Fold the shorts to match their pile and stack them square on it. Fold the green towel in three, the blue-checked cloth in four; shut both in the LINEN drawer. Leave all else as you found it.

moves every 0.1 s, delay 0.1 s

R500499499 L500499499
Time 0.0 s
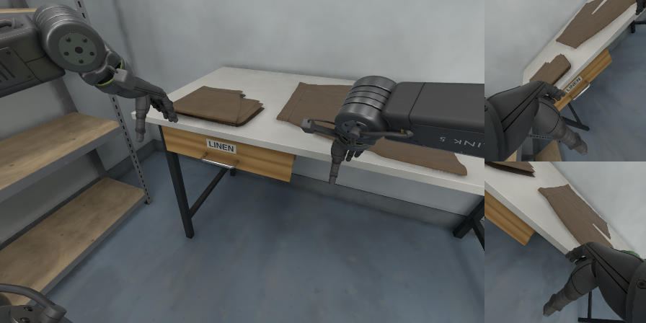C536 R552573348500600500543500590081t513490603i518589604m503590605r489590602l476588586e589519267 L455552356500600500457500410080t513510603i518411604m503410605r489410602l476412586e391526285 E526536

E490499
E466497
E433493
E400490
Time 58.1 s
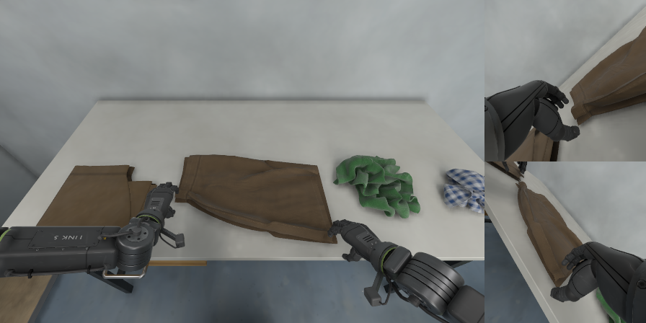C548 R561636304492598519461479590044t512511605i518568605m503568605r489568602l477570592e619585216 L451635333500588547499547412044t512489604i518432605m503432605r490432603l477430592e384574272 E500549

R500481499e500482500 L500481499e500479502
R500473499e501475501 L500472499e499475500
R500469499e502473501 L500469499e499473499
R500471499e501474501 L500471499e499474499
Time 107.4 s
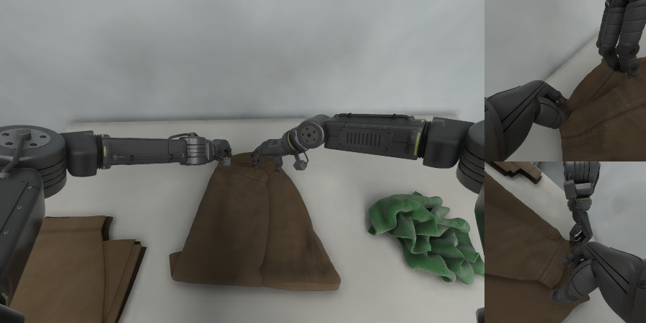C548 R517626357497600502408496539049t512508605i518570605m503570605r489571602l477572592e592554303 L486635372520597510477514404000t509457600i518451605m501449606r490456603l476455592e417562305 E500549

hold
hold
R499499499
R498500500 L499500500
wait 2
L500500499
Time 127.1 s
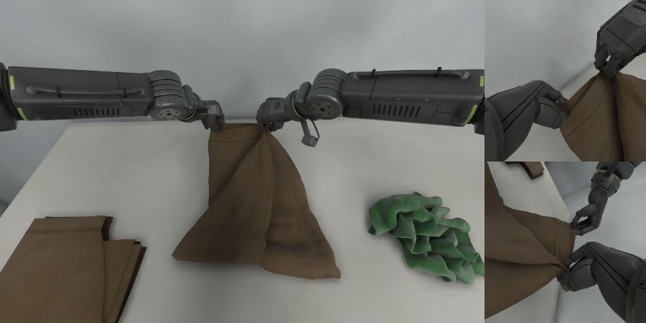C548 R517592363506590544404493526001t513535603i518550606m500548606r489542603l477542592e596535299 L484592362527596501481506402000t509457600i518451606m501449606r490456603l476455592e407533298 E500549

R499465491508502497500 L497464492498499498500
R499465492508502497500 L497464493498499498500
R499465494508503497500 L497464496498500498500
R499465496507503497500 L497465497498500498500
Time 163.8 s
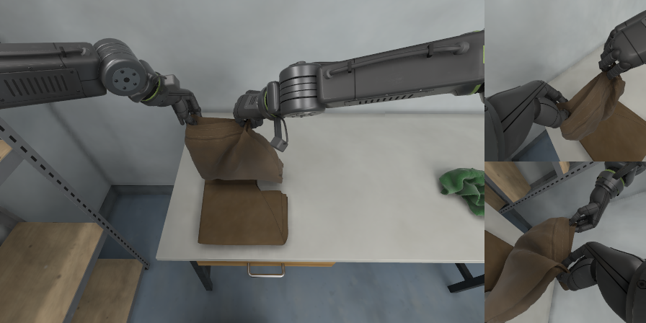C548 R505584353511588546408492538000t514537603i519551606m500548606r490541602l477542592e587520299 L471584353531593483477490403000t509456600i518450606m501449606r489457602l476456592e397527288 E500549

R504516459494498504500 L501516460493503502500
R504515459493498505500 L500515459493502502500
R503514459492497505500 L500514458492502502500
R503513459491497505500 L500514458492503501500e492502492
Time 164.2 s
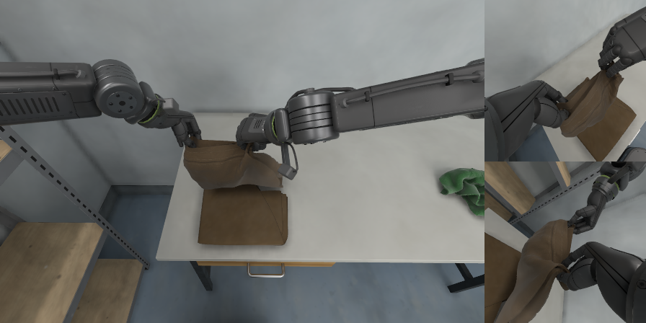C548 R506589340505592539407490536000t514537603i519551606m500548606r490541602l477542592e593524297 L472589340529592474474482405000t509456600i518450606m501449606r489457602l476456592e394528285 E500549

R503513459491497505500 L500513459492503501500
R502511462492498505500 L500512462493503501500
R502509466493498505500 L500510467493503502500
R501507473494499504500 L500507473
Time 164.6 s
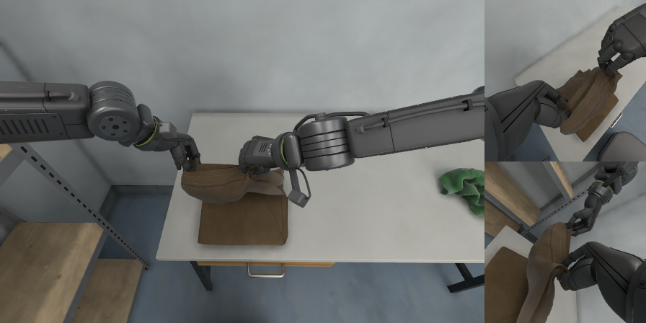C548 R506593328499595531407488534000t514537603i519551606m500548606r490541602l477542592e599529296 L472593328527590467472474408000t509456600i518450606m501449606r489457602l476456592e391529282 E500549

R502505480495499503500e504505497 L499505479496501501500
R501503487e502500498 L499503487
hold
hold
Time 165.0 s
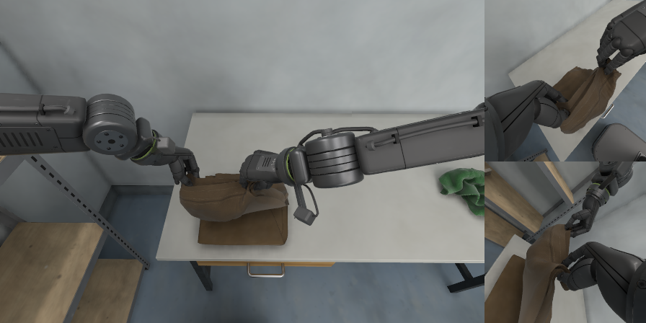C548 R506596319495597525407486533000t514537603i519551606m500548606r490541602l477542592e601532295 L472596319525589461471469410000t509456600i518450606m501449606r489457602l476456592e389530281 E500549

L500500497
hold
hold
hold
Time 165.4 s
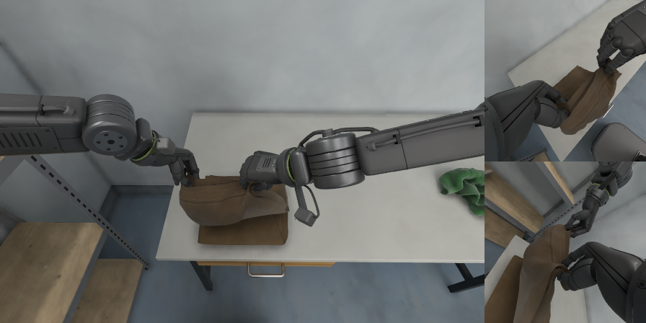C548 R506596319495597524407486533000t514537603i519551606m500547606r490541602l477542592e601531294 L472596319525588461471469410000t509456600i518450606m501449606r489457602l476456592e389530280 E500549

hold
hold
hold
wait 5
B498500500
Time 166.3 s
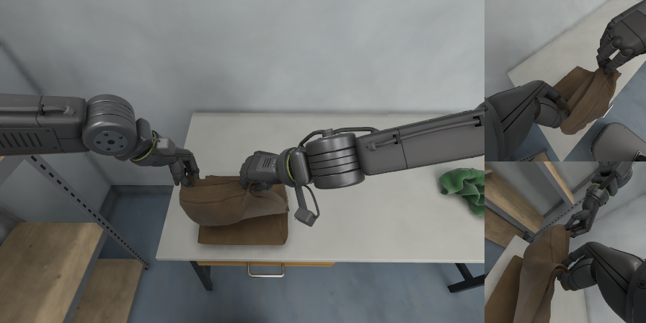C548 R506596319495597524407486533000t514537603i519551606m500547606r490541602l477542592e601531295 L472596319525588461470468410000t509456600i518450606m501449606r489457602l476456592e389530281 E500549

B489500500
B475500500
B463500500
B462500500
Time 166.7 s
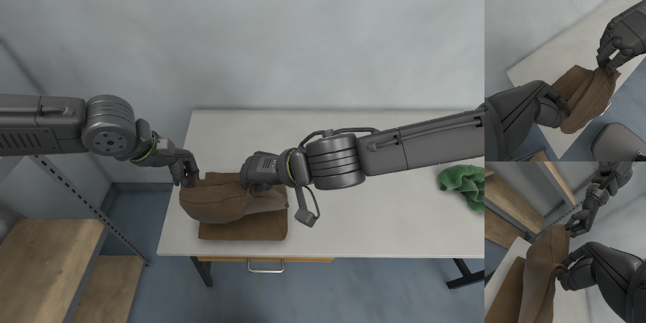C549 R506596317495597524407487534000t514537603i519551606m500547606r490541602l477542592e601531293 L472596317525588460470468410000t509456600i518450606m501449606r489457602l476456592e389530279 E500549

B472500500
hold
hold
hold
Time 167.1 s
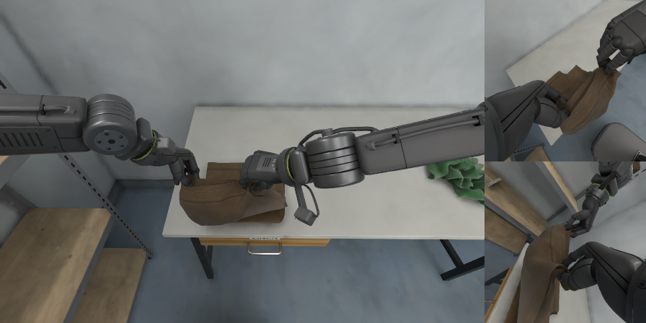C548 R506595320495596526407486533000t514537603i519551606m500547606r490541602l477542592e601531299 L472595320525589462470470409000t509456600i518450606m501449606r489457602l476456592e389531285 E500549

hold
hold
hold
hold
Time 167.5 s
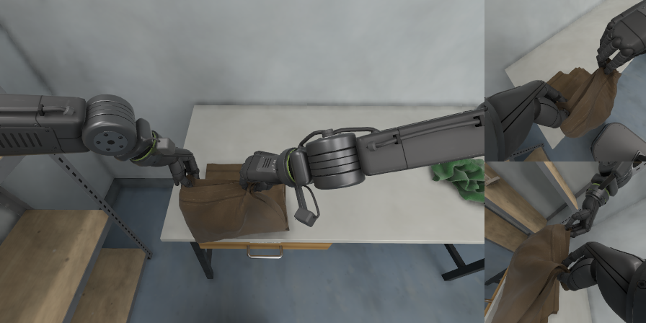C549 R506596318495597524407486533000t514537603i519551606m500547606r490541602l477542592e601531293 L472596318525588461470468410000t509456600i518450606m501449606r489457602l476456592e389530279 E500549

hold
hold
hold
hold
